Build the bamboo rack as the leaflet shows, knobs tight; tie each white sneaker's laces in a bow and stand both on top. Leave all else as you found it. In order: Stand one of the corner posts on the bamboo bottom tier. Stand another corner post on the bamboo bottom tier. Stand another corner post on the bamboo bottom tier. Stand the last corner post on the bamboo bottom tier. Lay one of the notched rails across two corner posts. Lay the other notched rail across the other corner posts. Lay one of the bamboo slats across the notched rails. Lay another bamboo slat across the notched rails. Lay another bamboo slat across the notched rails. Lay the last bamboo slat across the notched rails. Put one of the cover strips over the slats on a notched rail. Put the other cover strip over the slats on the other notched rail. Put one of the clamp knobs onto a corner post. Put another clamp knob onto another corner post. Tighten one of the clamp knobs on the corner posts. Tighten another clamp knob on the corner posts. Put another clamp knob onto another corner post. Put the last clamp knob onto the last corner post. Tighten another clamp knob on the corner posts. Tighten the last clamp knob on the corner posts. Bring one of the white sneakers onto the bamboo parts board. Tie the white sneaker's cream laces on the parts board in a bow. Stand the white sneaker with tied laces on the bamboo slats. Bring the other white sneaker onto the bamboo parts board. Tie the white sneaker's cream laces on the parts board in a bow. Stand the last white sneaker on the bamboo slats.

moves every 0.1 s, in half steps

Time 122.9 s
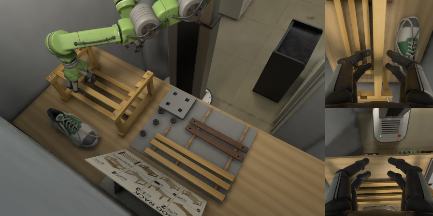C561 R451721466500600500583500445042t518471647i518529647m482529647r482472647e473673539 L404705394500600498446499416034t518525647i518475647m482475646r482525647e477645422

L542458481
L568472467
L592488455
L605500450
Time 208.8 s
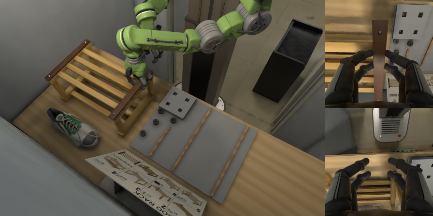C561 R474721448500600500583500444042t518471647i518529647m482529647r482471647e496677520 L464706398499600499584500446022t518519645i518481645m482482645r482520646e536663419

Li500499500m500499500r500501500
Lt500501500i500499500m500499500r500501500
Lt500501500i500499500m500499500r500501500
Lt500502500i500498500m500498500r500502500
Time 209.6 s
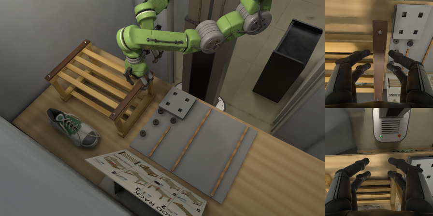C561 R474721448500600500583500444043t518471647i518530647m482530647r482471647e496677520 L464706398499600499584500446042t518529646i518472646m482472646r482528646e536663419

hold
Lr500501500
L502496499
L502488499
L503476501
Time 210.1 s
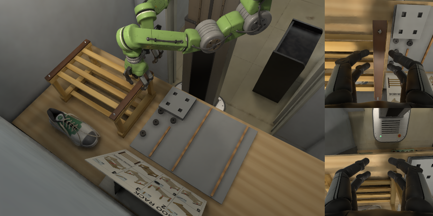C561 R474721448500600500583500444043t518471647i518530647m482530647r482471647e496677520 L464705398499600499584500446043t518529647i518470647m482470647r482529646e536663419

L503466501
L515468490
L540482473
R505496488 L564494454
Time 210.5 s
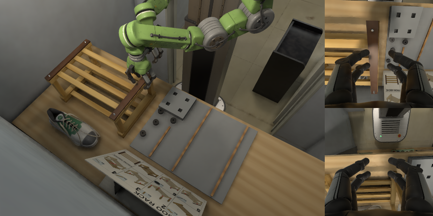C561 R474721448500600500583500444043t518471647i518530647m482530647r482471647e496677519 L469700394499600499584500446043t518529647i518470647m482470647r482529646e538660419

R511490469 L578498442
R518482443 L583498435
R527476421 L580498429
R533474407 L576498425501502497500
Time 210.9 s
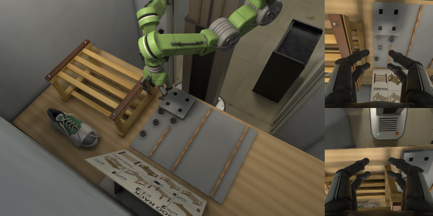C561 R478717435500600500583500444043t518471647i518530647m482530647r482471647e490679509 L486699380498600499584501446043t518529647i518470647m482470647r482530646e549660418

R537472402 L571498420
R540470403 L570498419e514502484
R543470404 L571498420
R554464418 L572500422
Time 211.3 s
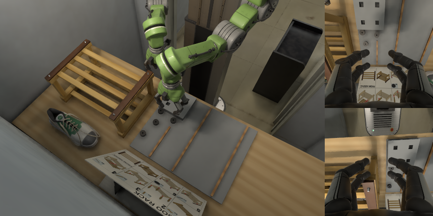C561 R486711414500600501583501444043t518471647i518530647m482530647r482470647e485677488 L500699362499600500584501446043t518529647i518470647m482470647r482530646e553660415

R571452441 L576502425499500498500
R565444451 L580506432
R540446446 L584516441
R501462436 L589526459
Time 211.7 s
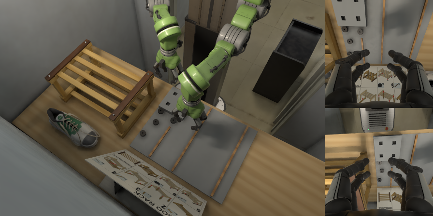C561 R496701402499600500583501444043t518471647i518530647m482530647r482470647e486667474 L517702348499600500584501446043t518529647i518470647m482470647r482530646e556660411

R459482429 L594530485499500498500
R431494423 L591532507
R424496422 L580528515
R425496420 L557522514
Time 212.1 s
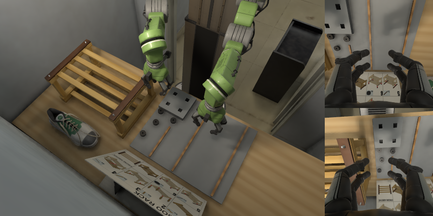C561 R483699385500600501583500444043t518471647i518530647m482530647r482470647e485663459 L535708348499600500584501446043t518529647i518470647m482470647r482530646e562663417

R426498419 L526510507
R428500418
R429502415498498501500
R437518422
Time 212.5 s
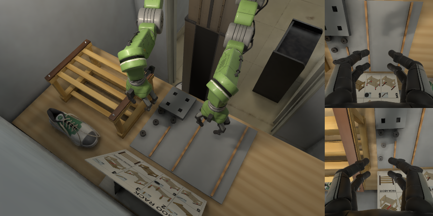C561 R470699370501600502583500444043t518471647i518530647m482530647r482470647e479661442 L537709348499600500584500446043t518529647i518470647m482470647r482530646e563664418

R449546432
R467574449
R483594468
R493604481 L502498504500502500500
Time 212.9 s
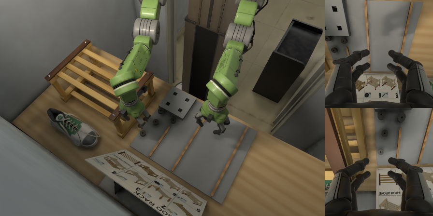C561 R462716357500600502583501445043t518471647i518530647m482530647r482470647e476665431 L537709348500600500584500445043t518529647i518470647m482470647r482530646e563664419

R496606484
R496594484
R496578488
R497552495
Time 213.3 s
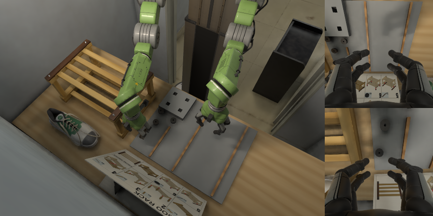C561 R461734354500600502583501445043t518471647i518530647m482530647r482470647e475669429 L537709348500600500583500445043t518529647i518470647m482470647r482530646e563664419

R500526500
Re500478504 L500498504
hold
hold
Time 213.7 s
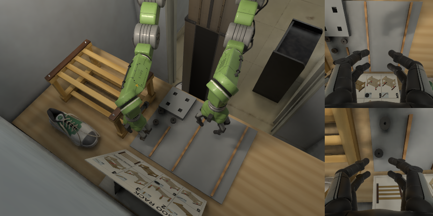C561 R462736354500600501583500445043t518471647i518530647m482530647r482470647e475669429 L537709348500600500583500445043t518529647i518470647m482470647r482530646e563664419

Re498474501
hold
Re498476501 L499498503
Re498478501
Re498478501
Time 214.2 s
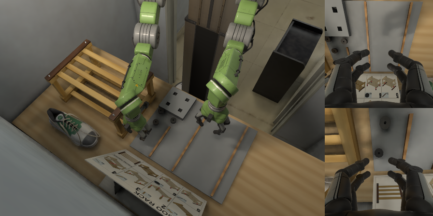C561 R461736353500600500583500445043t518471647i518530647m482530647r482470647e475669429 L537709348500600500583500445043t518529647i518470647m482470647r482530646e563664419

Re498478501
Re498478501
hold
R499498503
R499502503
R500518504
R502536504
